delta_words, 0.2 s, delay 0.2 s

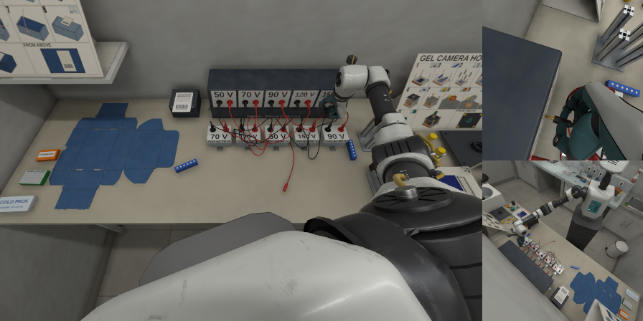R 337 622 594, -46 81 37, 84 53 -11, 0, tips 18 35 106, 19 54 109, 7 45 62, -10 44 55, -22 42 50. Base. Head -20 60. Camera 713, 0 87 49, 100 0 0

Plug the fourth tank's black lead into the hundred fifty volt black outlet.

R up 1 away 5 tipaway 1 open 1t503521487i505479485m500501499r500499501l500500501 B500500500
